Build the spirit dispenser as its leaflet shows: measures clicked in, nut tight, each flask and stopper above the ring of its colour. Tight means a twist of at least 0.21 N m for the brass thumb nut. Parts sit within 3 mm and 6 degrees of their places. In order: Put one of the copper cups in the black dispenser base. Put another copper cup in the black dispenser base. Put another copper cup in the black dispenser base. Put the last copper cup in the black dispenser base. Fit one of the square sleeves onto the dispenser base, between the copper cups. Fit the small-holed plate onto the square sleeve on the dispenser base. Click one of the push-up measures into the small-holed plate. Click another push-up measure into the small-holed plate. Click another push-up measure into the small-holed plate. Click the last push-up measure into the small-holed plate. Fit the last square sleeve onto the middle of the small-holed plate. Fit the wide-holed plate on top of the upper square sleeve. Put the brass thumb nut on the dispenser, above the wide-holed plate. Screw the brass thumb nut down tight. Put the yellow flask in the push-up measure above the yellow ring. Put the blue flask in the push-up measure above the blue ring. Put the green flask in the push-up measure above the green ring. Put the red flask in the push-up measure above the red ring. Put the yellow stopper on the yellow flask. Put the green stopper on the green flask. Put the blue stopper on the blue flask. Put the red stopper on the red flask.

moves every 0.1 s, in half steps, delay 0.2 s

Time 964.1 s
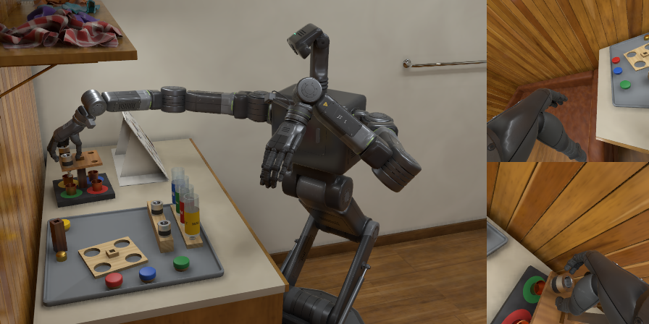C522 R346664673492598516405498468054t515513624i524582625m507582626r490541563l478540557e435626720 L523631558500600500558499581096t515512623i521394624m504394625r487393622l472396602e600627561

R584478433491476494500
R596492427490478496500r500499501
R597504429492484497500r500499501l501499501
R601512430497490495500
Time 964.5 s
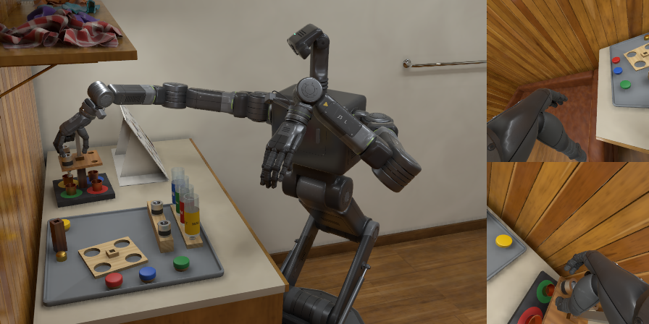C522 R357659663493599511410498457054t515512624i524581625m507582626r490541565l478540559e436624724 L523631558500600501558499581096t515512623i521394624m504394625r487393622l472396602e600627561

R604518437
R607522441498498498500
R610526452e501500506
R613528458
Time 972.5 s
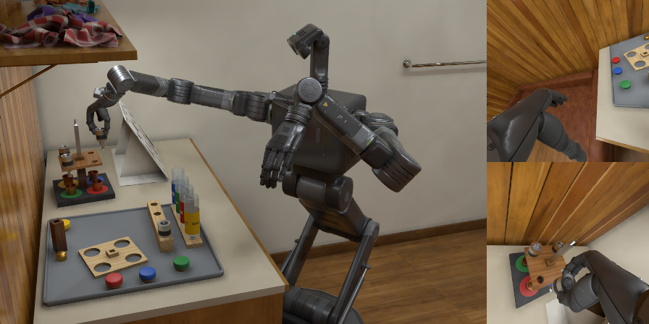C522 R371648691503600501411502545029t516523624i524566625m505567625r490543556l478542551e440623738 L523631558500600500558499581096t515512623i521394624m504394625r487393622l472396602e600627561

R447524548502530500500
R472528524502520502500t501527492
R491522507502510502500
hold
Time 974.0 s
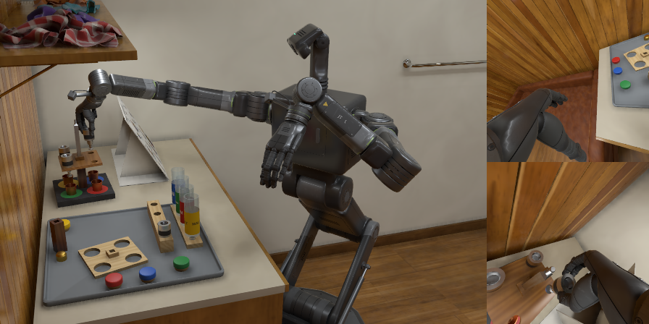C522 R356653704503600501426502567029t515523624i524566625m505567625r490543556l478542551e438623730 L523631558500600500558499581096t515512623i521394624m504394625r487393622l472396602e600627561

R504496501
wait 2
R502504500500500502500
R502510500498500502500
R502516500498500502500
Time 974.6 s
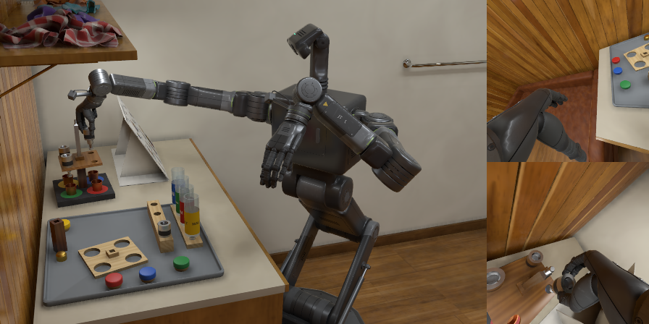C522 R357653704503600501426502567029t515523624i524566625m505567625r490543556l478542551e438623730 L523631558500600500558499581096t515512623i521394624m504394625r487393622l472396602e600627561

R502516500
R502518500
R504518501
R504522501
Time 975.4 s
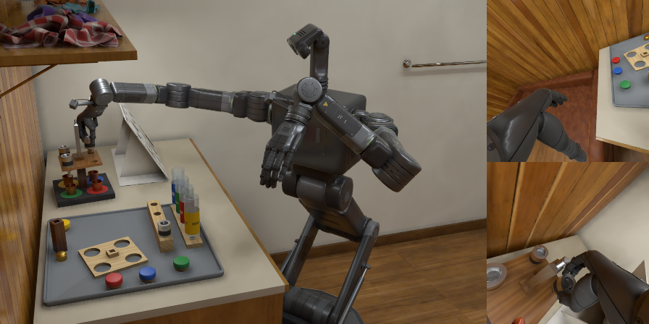C522 R356662704502600500426502567029t515523624i524566625m505567625r490543556l478542551e438626732 L523631558500600500558499581096t515512623i521394624m504394625r487393622l472396602e600627561

R504516501
R504508501
hold
hold
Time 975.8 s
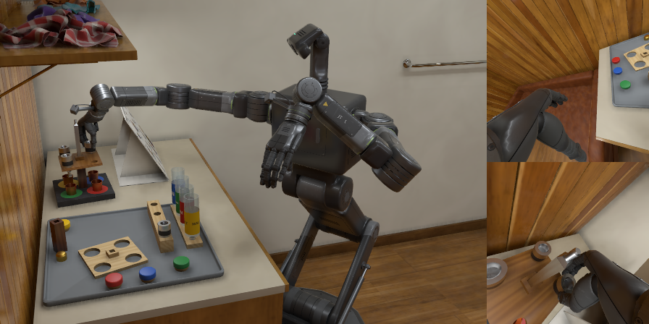C522 R357667704503600500426502567029t514523624i524566625m507568625r490543556l478542551e438627733 L523631558500600500558499581096t515512623i521394624m504394625r487393622l472396602e600627561

R504502503495500505500t503532489i498485495m499484493
R506508503490500509500t504539484i497481493m498480491
R505514505490500509500t505540484
R506516503493500505500i497481493
R504522503496500501500m500479491
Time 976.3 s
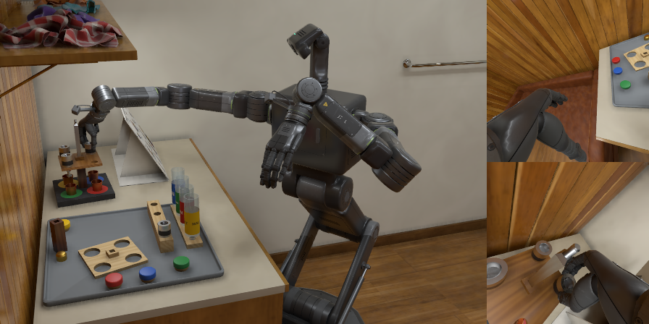C522 R357668704500600497426502567028t514523624i524565625m507568625r490543556l478542551e439628736 L523631558500600501558499581096t515512623i521394624m504394625r487393622l472396602e600627561

R504528503
R502530502t505540483m500480492
R502530500502500498500
hold
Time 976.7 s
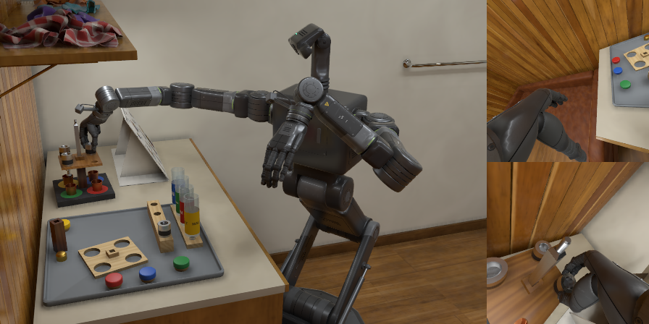C522 R357669704496600493426502567028t515523624i524566625m507567625r490543556l478542551e440628739 L524631558500600500558500581096t515512623i521394624m504394625r487393622l472396602e600627561

hold
R500520502
R500510500
R498500498507500495500
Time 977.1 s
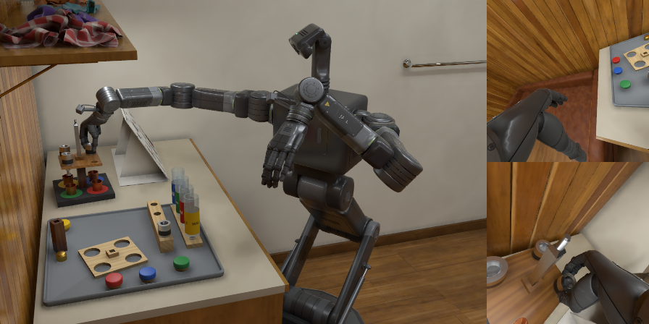C522 R357669704496600493426502567028t515524624i524566625m507568625r490543556l478542551e440628739 L524631558500600500558500581096t515512623i521394624m504394625r487393622l472396602e600627561

R499490496511500494500e490486478
R501482496511500496500e493486481
R502476498
R504482501
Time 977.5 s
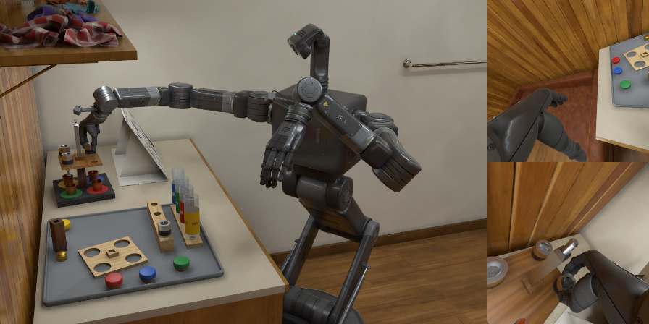C522 R357668704499600497426501567028t515524624i524566625m507568625r490543556l478542551e440627737 L523631558500600500558500581096t515512623i521394624m504394625r487393622l472396602e600627561

hold
R506486501
hold
hold
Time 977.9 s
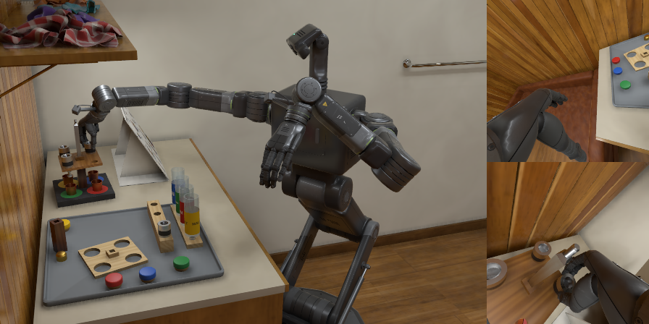C522 R356667704499600499426500567028t515523624i524566625m507568625r490543556l478542551e439626735 L523631558500600500558499581096t515512623i521394624m504394625r487393622l472396602e600627561

R504496503
R504502503
R504504503
hold
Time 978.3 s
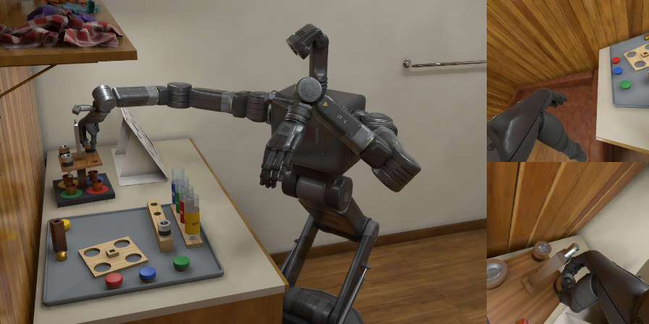C522 R357667704499600499426500567028t515523624i524566625m507568625r490543556l478542551e439626736 L523631558500600500558500581096t515512623i521394624m504394625r487393622l472396602e601627561

R504500501
hold
hold
Rt504533488i497485495m499484493
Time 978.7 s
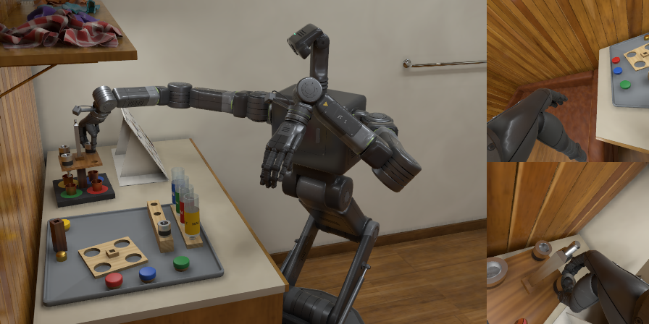C522 R357668704499600499426500567028t515523624i524566625m507568625r490543556l478542551e439627736 L523631558500600501558499581096t515512623i521394624m504394625r487393622l472396602e600627561

Rt501513497i499494498m499494498
Rt500499500i500501500m500501500
R502496500t500499500
R502494500t500499500i500502500m501502500
Rt500499500i500502500m500502500
Rt500496499i500505500m500505500r500500501l500500501
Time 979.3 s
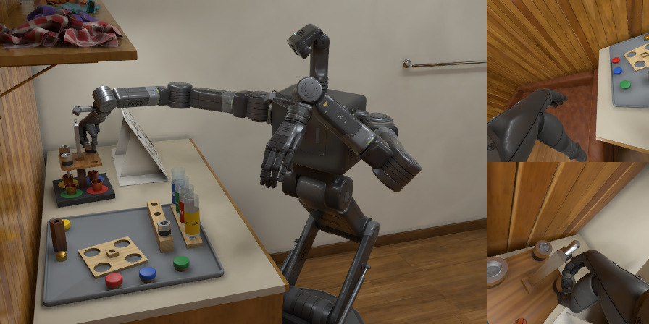C522 R357667704499600499426500567033t515520624i524568625m507570625r490543556l478542551e439627736 L523631558500600500558500581096t515512623i521394624m504394625r487393622l472396602e600627561

Rt500491499i500510500m500509500r500500503l501498503
Rt500492500i500511500m500510500r500499503l501498505
Rt500495501m499506500r500498507l500499504
Rt500499501l500499502
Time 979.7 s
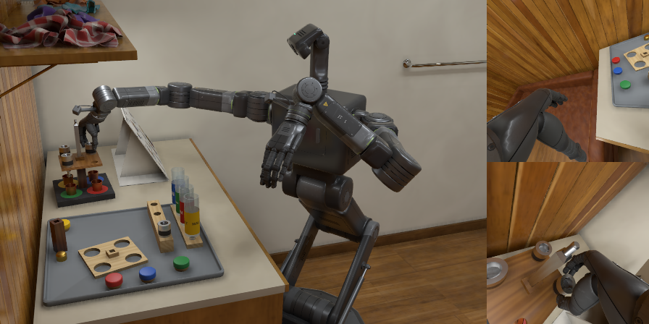C522 R357667704499600499426500567046t515515624i524575625m507577625r490542558l479540553e439627736 L523631558500600500558500581096t515512623i521394624m504394625r487393622l472396602e600627561

R504482501r499500504l500500502
R504456501500498500500r500500502
R519440485500496500500r500500502l500500502
R546446455498492502500t500501500l500500502
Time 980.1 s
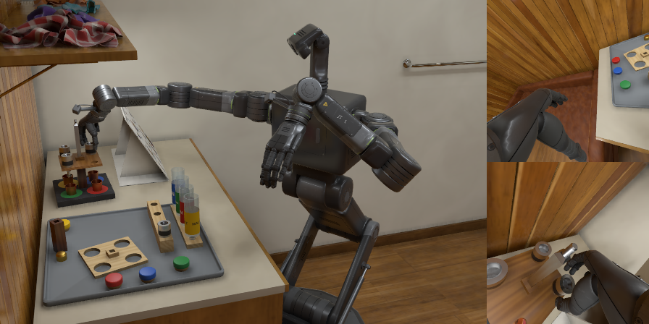C522 R357666704499600499426500567054t515512625i524581625m506581625r490541564l478540557e439626736 L523631558500600500558499581096t515512623i521394624m504394625r487393622l472396602e600627561

R571468429498488502500
R581488418498484502500
R577504416500480500500
R576512412498476500500l501499501
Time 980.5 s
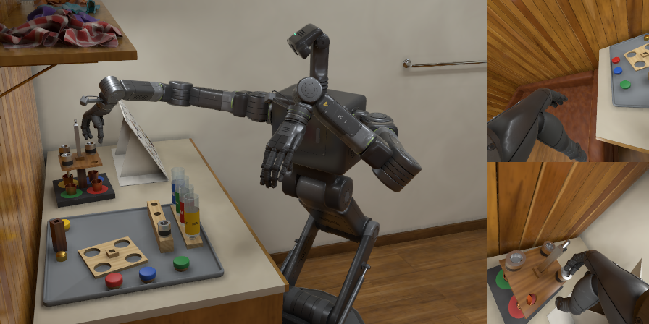C522 R366657694498600498422500562053t515513625i524581625m506581625r490541566l478540559e440625736 L523631558500600500558499581096t515512623i521394624m504394625r487393622l472396602e600627561

R572514409496472501500
R571516407496468501500
R567518406496466501500e493494483
R567518404496464499500e492496474
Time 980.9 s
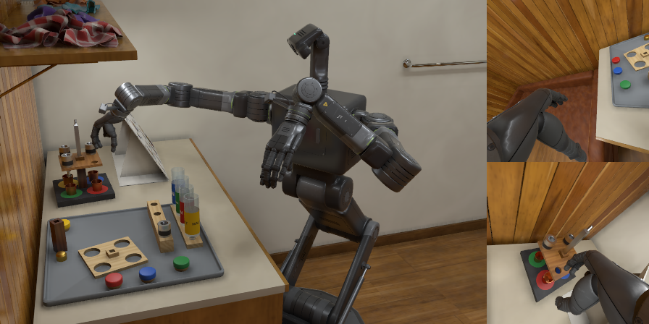C522 R381660676497600496412499548053t515513625i524581625m506581625r490541566l479539560e439626736 L523631558500600501558499581096t515512623i521394624m504394625r487393622l472396602e600627561

R565516406496464499500e491500470
R565518404496462501500e490504466
R563516403494460501500e490502464
R563514405494460501500e492502466
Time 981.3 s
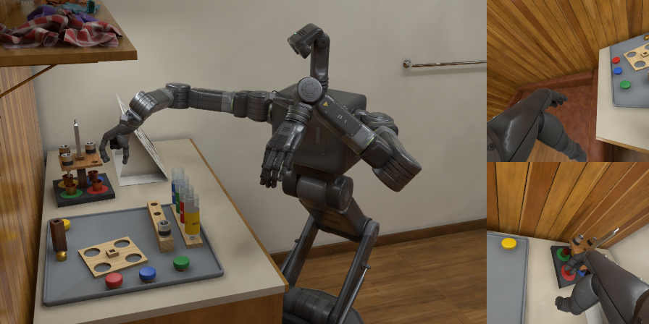C522 R393664656498600493403500524053t515513625i524581625m506581625r490540566l479539560e438626731 L523631558500600500558500581096t515512623i521394624m504394625r487393622l472396602e600627561

R565514406494460499500
R567512406494460499500
R566514408494460499500
R567512406494462499500
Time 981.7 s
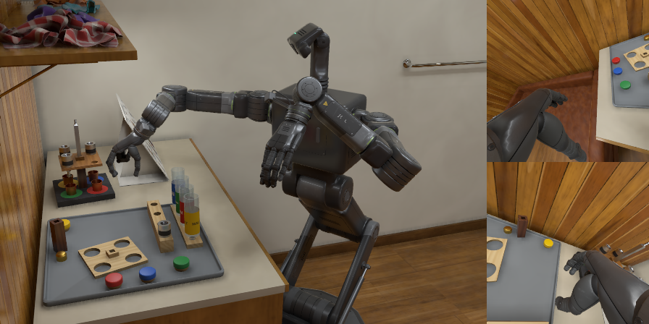C522 R408668635501599489400500493053t515513625i524581625m506581625r490540566l479539560e435627721 L523631558500600500558500581096t515512623i521394624m504394625r487393622l472396602e600626561

R568512408494464499500e495502444
R572512409496466499500e496500438
R572512411496468499500e499502435
R574514411496470499500e502508429
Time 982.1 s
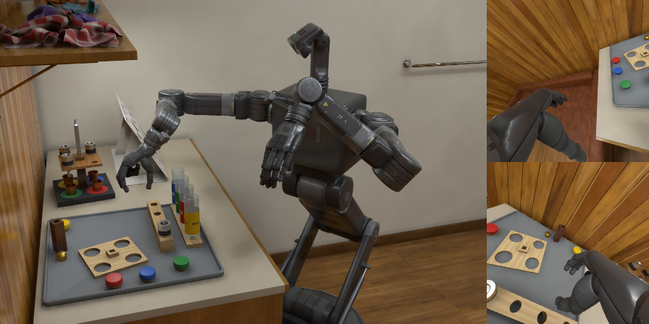C522 R419670618504599487404500471053t515513625i524581625m506581625r490540566l479539560e434628712 L523631558500600500558499581096t515512623i521394624m504394625r487393622l472396602e600626561

R573514415496474499500e506508430
R572518421496478499500e508510428
R562520435496484499500e508512441
R544520455498488500500e507512459
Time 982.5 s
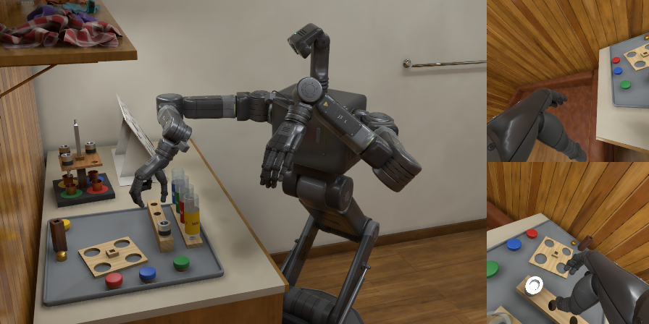C522 R434674600507599486412500452053t515513625i524581625m506581625r490540566l479539560e435629699 L523631558500600500558500581096t515512623i521394624m504394625r487393622l472396602e600626561

R526514476
R512508492
R504504501
hold
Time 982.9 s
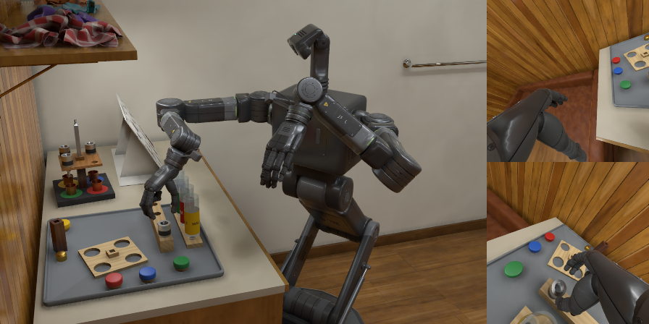C522 R442678592509599486416500446053t515513625i524581625m506581625r490540566l479539560e436631689 L523631558500600501558500581096t515512623i521394624m504394625r487393622l472396602e600627561

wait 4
R500498502
hold
hold
hold
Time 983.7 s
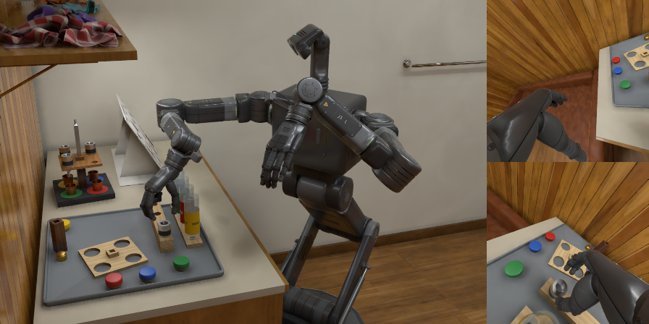C522 R442678592509599485416500446053t515513625i524581625m506581625r490540566l479539560e436631689 L523631558500600501558499581096t515512623i521394624m504394625r487393622l472396602e600627561

R502514502t500503499i499498500m500498499
R502530502t501509499i499495500m500495499r500500498l500501498
R502542502t500503500i500498500m500498500r500499500l500500499
R502538500t500498500i500501500m500501500l500500501
R502532500r500500501l500500501
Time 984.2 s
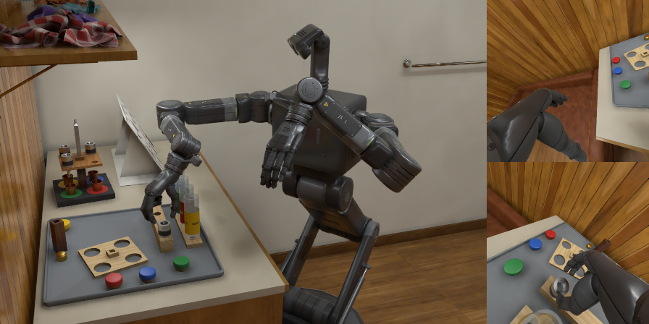C522 R441683592509599486416500446044t515519624i523577625m506577625r490540565l479539559e436634689 L523631558500600501558500581096t515512623i521394624m504394625r487393622l472396602e600627561

R502522502t500497500m500501500
R502512502498500500500
hold
hold
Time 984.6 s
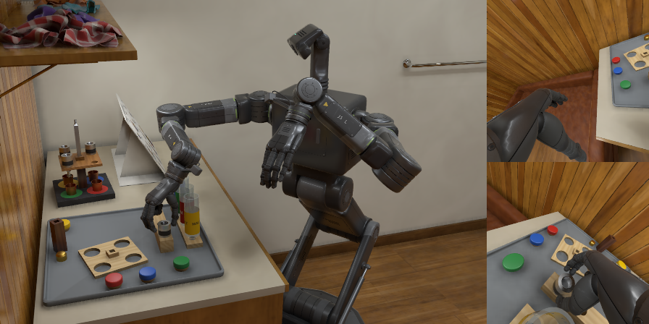C522 R442689592509599486416500446050t515514624i523579625m506579625r490540566l479539560e437636689 L523631558500600501558499581096t515512623i521394624m504394625r487393622l472396602e600627561

hold
Rt500505500i500495500m500496500
hold
Rt500505500i500495500m500496500
Rt500504500i500495500m500496500
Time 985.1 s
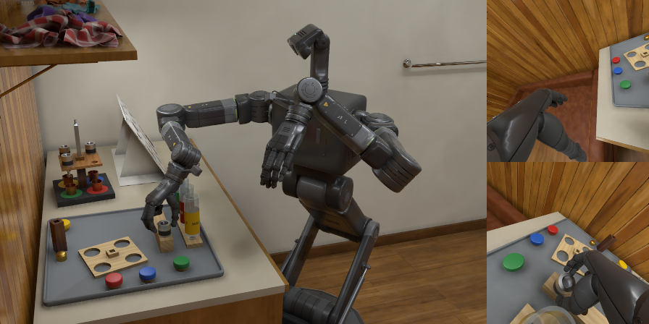C522 R442689592509598485416500446046t515516624i523577625m506577625r490540566l479539560e437636689 L523631558500600501558500581096t515512623i521394624m504394625r487393622l472396602e600627561

Rt500504500i500496500m500496500
Ri500496500m500496500
Rt500504500i500496500m500496500
Rt500499500i500496500m500496500
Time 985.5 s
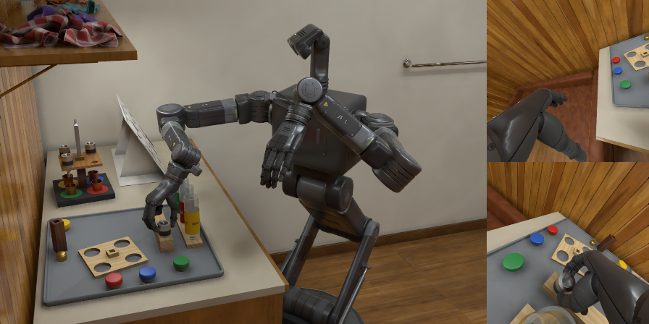C522 R442689592509598485416500446035t515521624i523571625m506572625r490540566l479539560e437636689 L523631558500600501558499581096t515512623i521394624m504394625r487393622l472396602e600627561

Ri500501500m500496500
Ri500501500m500496500
Rt500502500i500499500m500501500
Rt501511498i500494499m500497499r500500499l500500499
Rt501515497i499492498m500495498r500500497l501500497
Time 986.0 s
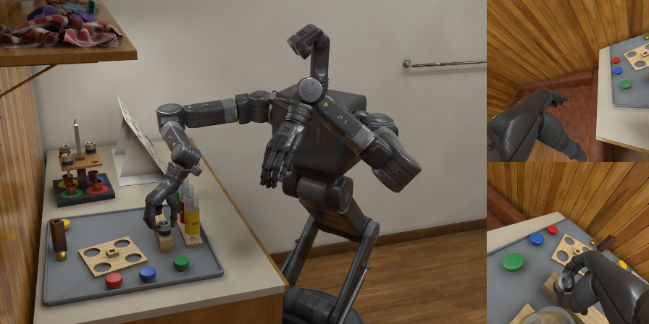C522 R442689592509598485416500446034t515520624i524570625m506568625r490540566l479539560e437636689 L523631558500600501558499581096t515512623i521394624m504394625r487393622l472396602e600627561

hold
Rt501515497i499492498m500493498r500500497l501500497
Rt501518496i499491498m500492497r500500497l500500498
Rt502520495i499490498r500500497l500500498
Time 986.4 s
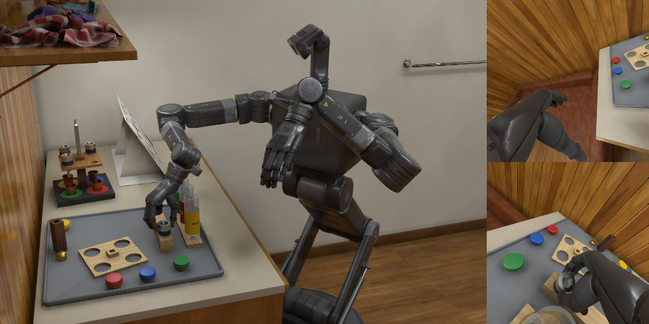C522 R442689592509598485416500446031t515522624i524568625m506568625r490540563l479539557e437636689 L523631558500600501558499581096t515512623i521394624m504394625r487393622l472396602e600627561

Rt502521495i499489498m500490497r500500497l500500498
Ri499488497r500500497l500501498
R502494500t502522494i498488497m500490496l500501498
R502472500t502523494m499489496r500501498l500501498
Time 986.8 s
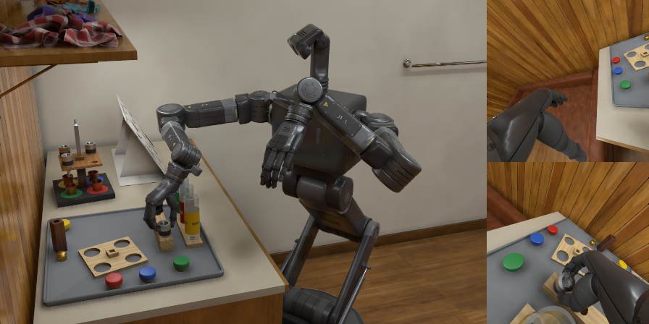C522 R442689592509598485416500446030t515523624i524568626m506567625r491540560l479539554e437636689 L523631558500600501558500581096t515512623i521394624m504394625r487393622l472396602e600627561

R500444502l500501498e498472502
R494420513500506500500t502525492i498487496r499501499e496460510
R483414530500514500500t503527492i498486496m500488495r499501499l500501499e495460519
R464428555500524500500t503528491i498485496m500487495e494470535
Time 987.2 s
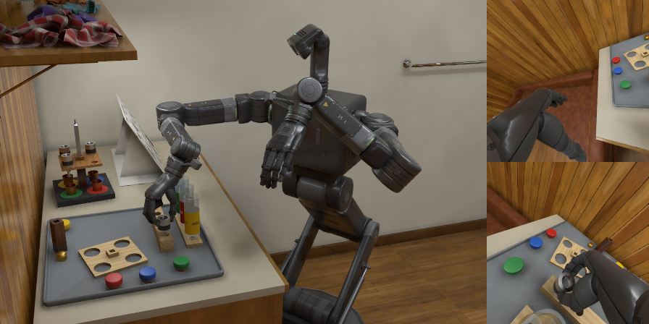C522 R441682592509598485415499447029t515523624i523568625m506567625r491541557l479541552e436634689 L523631558500600501558499581096t515512623i521394624m504394625r487393622l472396602e600627561

R446448576500532500500r500501499e490480557
R438462589500538500500r500502499e493484564
R436470590500540500500
R435468586500538500500
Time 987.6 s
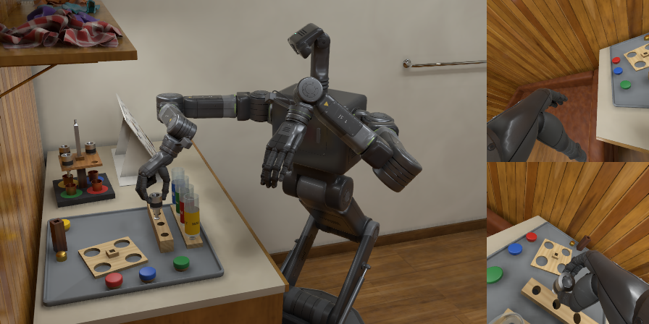C522 R433669603506598483407499462029t515523624i523568626m506567625r490542556l478542551e435628697 L523631558500600501558500581096t515512623i521394624m504394625r487393622l472396602e600626561

R432472588502538500500
R431468584502538500500
R429468583500538500500
R430470579500538500500
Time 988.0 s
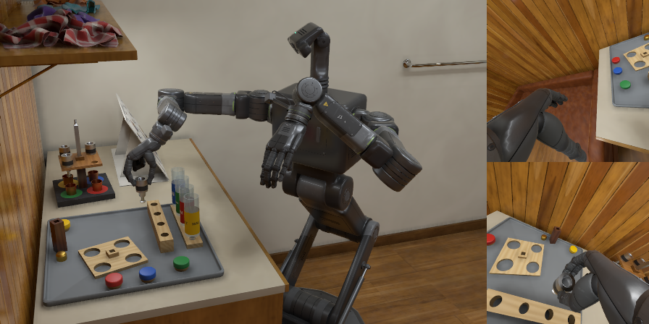C522 R419664621502598482401500489029t515523624i523568626m506567625r490543556l478542551e434626710 L523631558500600501558499581096t515512623i521394624m504394625r487393622l472396602e601626561

R428470579500538500500e505486541
R424468576500538500500e505486531
R422470576502540500500
R424474576502540500500
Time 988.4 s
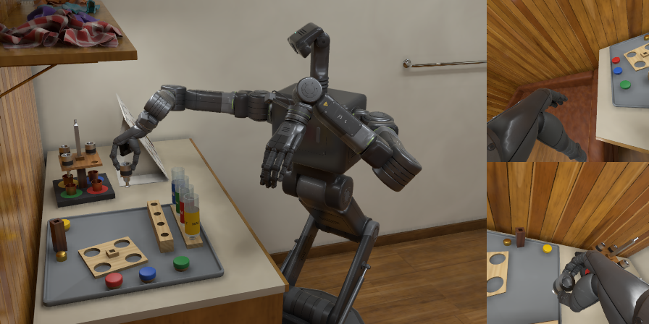C522 R404658637498598482401500515029t515523624i523568626m506567625r490543556l478542551e435625719 L523631558500600500558499581096t515512623i521394624m504394625r487393622l472396602e601626561

R426476579500538502500
R429480583500538502500
R432484588500538500500
R436488590500540500500
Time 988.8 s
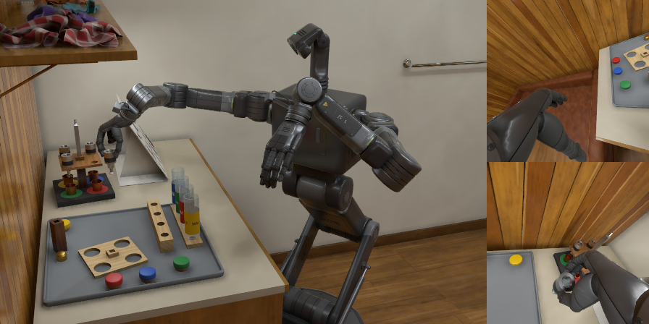C522 R388654653493598483409500541029t515523624i523568626m506567625r490543556l478542551e436624724 L523631558500600501558499581096t515512623i521394624m504394625r487393622l472396602e600627561

R440492589500538502500
R444496588502536502500
R449500583502534500500e504494515
R462502567502528500500
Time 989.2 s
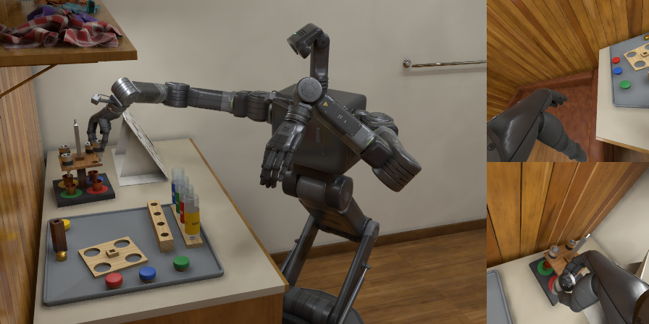C522 R374652671489598485423501564029t515523624i523568626m506567625r490543556l478542551e437624728 L523631558500600500558500581096t515512623i521394624m504394625r487393622l472396602e600627561

R476502545500520502500
R490502523500510502500
hold
hold
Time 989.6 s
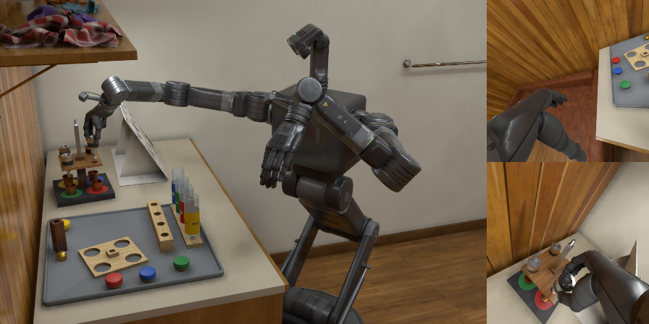C522 R367654683487598488435500576029t515523624i523568626m506567625r490543556l478542551e438624730 L523631558500600500558499581096t515512623i521394624m504394625r487393622l472396602e600627561

R504498499
hold
hold
hold
hold
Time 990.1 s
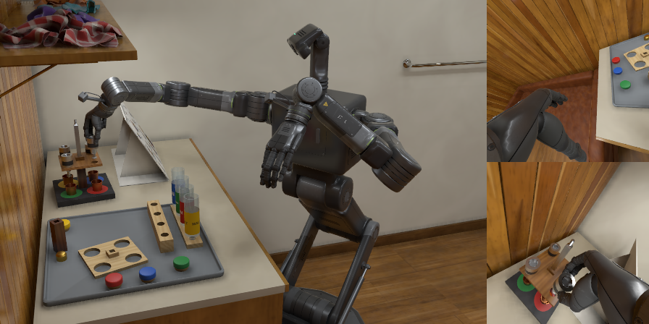C522 R367654683486598488435500576029t515523624i523568626m506567625r490543556l478542551e438624731 L523631558500600500558499581096t515512623i521394624m504394625r487393622l472396602e600627561

hold
R504496499
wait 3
R504502501
R504510501
R504516501
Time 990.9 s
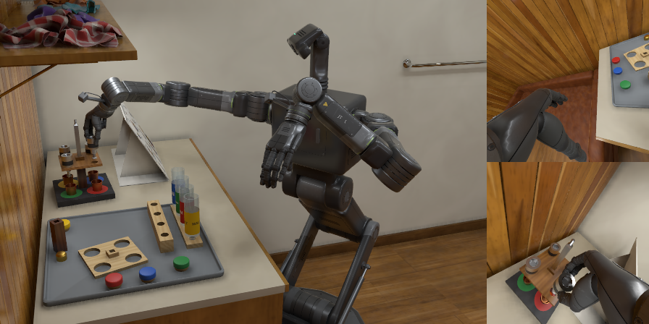C522 R367654683486598488435500576029t515523624i523568626m506567625r490543556l478542551e438624731 L523631558500600500558499581096t515512623i521394624m504394625r487393622l472396602e600627561

R504516501
R504518501500500502500
R502520500
R502522500
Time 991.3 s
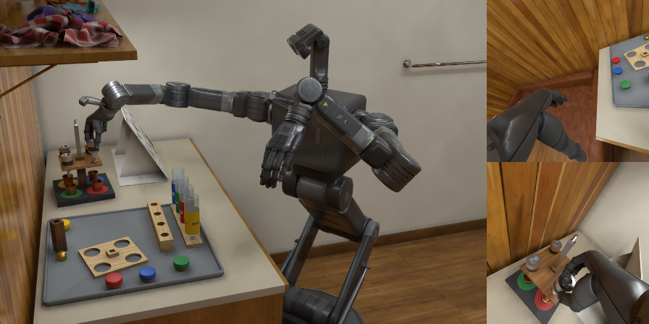C522 R367658683486598488435500576029t515523624i523568626m506567625r490543556l478542551e438625731 L523631558500600500558499581096t515512623i521394624m504394625r487393622l472396602e600627561

R502520502
R504520501
R504520501
R504518501
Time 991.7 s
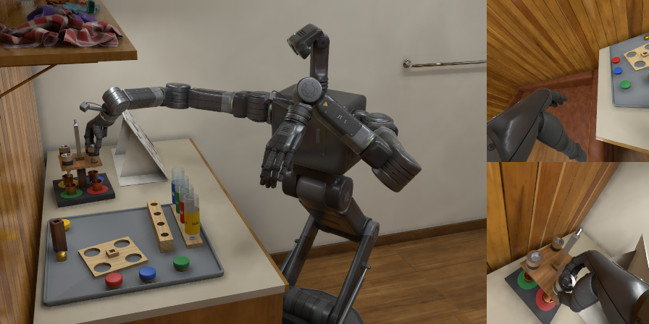C522 R367663683486598488435500576029t515523624i523568626m506567625r490543556l478542551e438626732 L523631558500600500558499581096t515512623i521394624m504394625r487393622l472396602e600627561

R504514501
R502508500
hold
hold
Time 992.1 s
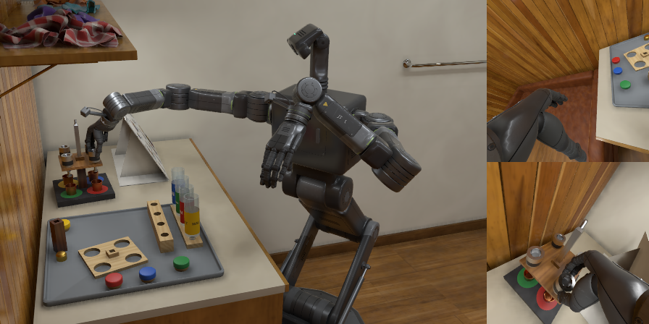C522 R367667683486598488435500576029t515523624i523568626m506567625r490543556l478542551e438627733 L523631558500600500558499581096t515512623i521394624m504394625r487393622l472396602e600627561

hold
R504500499502500502500t504537486i498479493m500482492
R506506499503500507500t504539484i498478492m500481491
R506512499505500509500t504541483i497476491m499478490
R504516501503500507500t505541483
